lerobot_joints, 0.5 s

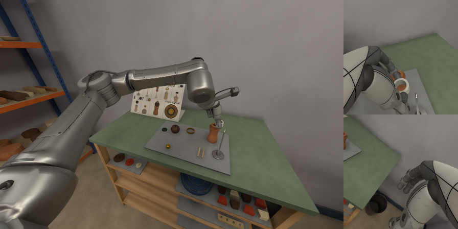R joints 7 100 47 108 -77 103 -153, 374 -420 340, 0 0 -100, 100 0 0, 61, tips 12 13 134, 26 90 135, 7 90 135, -11 44 72. L joints 95 46 -65 103 -109 72 -89, 593 -58 181, 1 -41 -91, -100 -2 0, 15, tips 16 -29 122, 18 -72 124, 7 -48 68, -11 -47 60. Torso joints 597. Base. Head 17 30. Camera 141 23 461, 83 25 -50, 28 -96 0
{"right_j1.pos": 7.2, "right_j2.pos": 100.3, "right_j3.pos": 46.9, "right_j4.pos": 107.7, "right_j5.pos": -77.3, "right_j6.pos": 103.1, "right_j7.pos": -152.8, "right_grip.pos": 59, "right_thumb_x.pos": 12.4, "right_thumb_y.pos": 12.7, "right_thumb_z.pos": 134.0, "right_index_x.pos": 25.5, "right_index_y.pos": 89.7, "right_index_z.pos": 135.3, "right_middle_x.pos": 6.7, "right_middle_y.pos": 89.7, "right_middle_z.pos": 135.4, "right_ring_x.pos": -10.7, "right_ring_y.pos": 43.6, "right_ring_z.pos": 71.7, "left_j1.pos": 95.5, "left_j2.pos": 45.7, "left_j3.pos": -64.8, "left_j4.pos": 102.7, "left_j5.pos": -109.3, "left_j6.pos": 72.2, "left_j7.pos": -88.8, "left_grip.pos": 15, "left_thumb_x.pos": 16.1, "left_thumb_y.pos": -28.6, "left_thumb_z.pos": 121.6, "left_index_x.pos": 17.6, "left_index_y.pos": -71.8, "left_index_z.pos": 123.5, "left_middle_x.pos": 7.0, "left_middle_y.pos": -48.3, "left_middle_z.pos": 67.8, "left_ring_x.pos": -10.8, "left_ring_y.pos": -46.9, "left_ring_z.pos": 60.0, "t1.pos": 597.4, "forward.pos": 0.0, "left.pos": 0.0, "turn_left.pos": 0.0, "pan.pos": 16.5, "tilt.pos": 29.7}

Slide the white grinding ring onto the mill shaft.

{"right_j1.pos": 7.2, "right_j2.pos": 100.3, "right_j3.pos": 46.9, "right_j4.pos": 107.7, "right_j5.pos": -77.3, "right_j6.pos": 103.0, "right_j7.pos": -152.7, "right_grip.pos": 59, "right_thumb_x.pos": 12.5, "right_thumb_y.pos": 12.4, "right_thumb_z.pos": 134.0, "right_index_x.pos": 25.5, "right_index_y.pos": 89.3, "right_index_z.pos": 135.3, "right_middle_x.pos": 6.6, "right_middle_y.pos": 89.9, "right_middle_z.pos": 135.4, "right_ring_x.pos": -11.4, "right_ring_y.pos": 43.6, "right_ring_z.pos": 71.3, "left_j1.pos": 96.8, "left_j2.pos": 42.8, "left_j3.pos": -64.6, "left_j4.pos": 102.8, "left_j5.pos": -109.1, "left_j6.pos": 72.6, "left_j7.pos": -87.9, "left_grip.pos": 1, "left_thumb_x.pos": 15.1, "left_thumb_y.pos": -36.6, "left_thumb_z.pos": 120.7, "left_index_x.pos": 18.9, "left_index_y.pos": -64.0, "left_index_z.pos": 121.1, "left_middle_x.pos": 7.0, "left_middle_y.pos": -48.1, "left_middle_z.pos": 67.5, "left_ring_x.pos": -10.8, "left_ring_y.pos": -47.0, "left_ring_z.pos": 60.0, "t1.pos": 597.4, "forward.pos": 0.0, "left.pos": 0.0, "turn_left.pos": 0.0, "pan.pos": 16.5, "tilt.pos": 29.7}
